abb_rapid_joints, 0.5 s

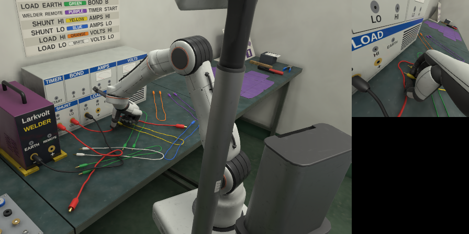R joints -21 24 108 -71 44 117, 695 134 3, 26 18 -95, 57 -82 0, 9, tips 25 45 155, 25 89 156, 9 62 105, -14 57 94, -30 55 85. Torso joints 410. Base. Camera -440 486 717, 75 -44 -49, -47 -88 8
MoveAbsJ [-21.3,23.6,108.1,-70.9,43.7,117.5], vmax, fine, tool0;
g_MoveTo 9.2;
Set_thumb [24.6,44.6,154.8];
Set_index [25.3,88.5,156.2];
Set_middle [8.7,61.7,105.5];
Set_ring [-13.9,57.1,93.6];
Set_little [-30.2,55.3,84.7];
Set_torso [409.9];
Set_base [0.0,0.0,0.0];

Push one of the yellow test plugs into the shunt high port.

MoveAbsJ [-21.2,24.3,108.2,-71.2,43.1,118.4], vmax, fine, tool0;
g_MoveTo 2.3;
Set_thumb [24.6,49.6,154.8];
Set_index [25.5,84.4,156.5];
Set_middle [8.3,62.1,105.1];
Set_ring [-14.6,57.5,93.5];
Set_little [-30.2,55.6,84.2];
Set_base [0.0,0.1,0.0];
